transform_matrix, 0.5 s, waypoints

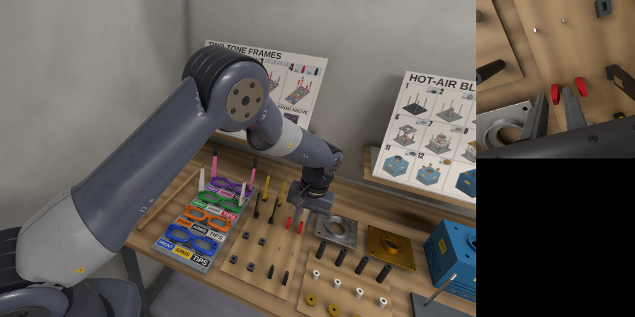R 282 -526 44, 0 0 -100, 56 83 0, 22. Camera -154 -221 568, 81 -19 -55, -18 -98 8
matrix: -0.827 0.563 0.002 0.282 0.563 0.827 0.000 -0.526 -0.001 0.001 -1.000 0.044; gripper: 0.022

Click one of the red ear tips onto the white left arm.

matrix: -0.826 0.563 0.002 0.282 0.563 0.826 -0.001 -0.526 -0.002 0.001 -1.000 0.021
